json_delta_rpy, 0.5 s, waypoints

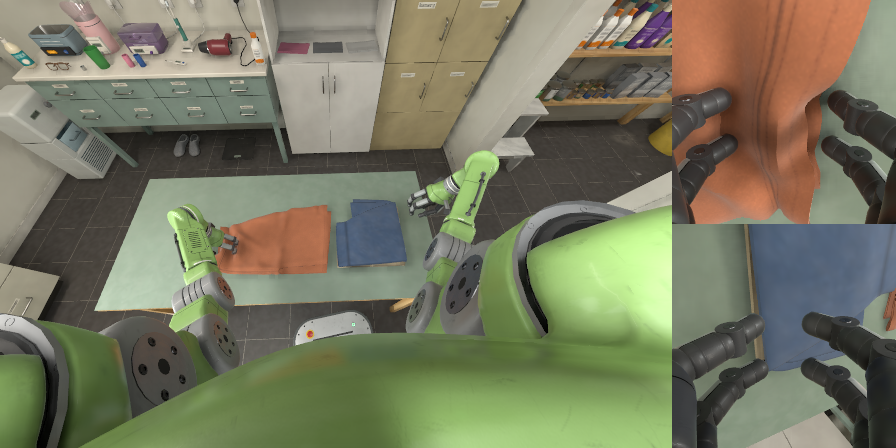R 452 -390 155, 7 43 -90, 16 89 44, 24, tips 18 -20 146, 18 20 146, -18 20 147, -18 -20 146. L 504 369 18, 0 0 -100, 18 98 0, 64, tips 18 37 146, 18 -43 146, -18 -42 146, -18 37 146. Base. Head -12 63. Camera 95 -13 871, 44 -9 -89, -20 -98 0

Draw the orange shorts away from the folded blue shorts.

{"right": {"position": {"x": 0.2, "y": -0.1, "z": -0.1}, "rotation": {"roll": 0.1, "pitch": 0.0, "yaw": 0.0}, "thumb": {"thumb_x": 0.0, "thumb_y": 0.2, "thumb_z": 0.0}, "index": {"index_x": 0.0, "index_y": -0.2, "index_z": -0.1}, "middle": {"middle_x": 0.0, "middle_y": -0.1, "middle_z": 0.0}, "ring": {"ring_x": 0.0, "ring_y": 0.0, "ring_z": -0.1}}, "left": {"position": {"x": 1.2, "y": 6.2, "z": -0.7}, "rotation": {"roll": -0.5, "pitch": 0.2, "yaw": 0.0}, "grip": 0.47, "thumb": {"thumb_x": 0.0, "thumb_y": -1.0, "thumb_z": -0.2}, "index": {"index_x": 0.0, "index_y": 4.7, "index_z": 0.7}, "middle": {"middle_x": 0.0, "middle_y": 2.0, "middle_z": 1.2}, "ring": {"ring_x": 0.0, "ring_y": -0.6, "ring_z": 0.1}}, "base": {"forward": 0.0, "left": -0.1, "turn_left": 0.0}}
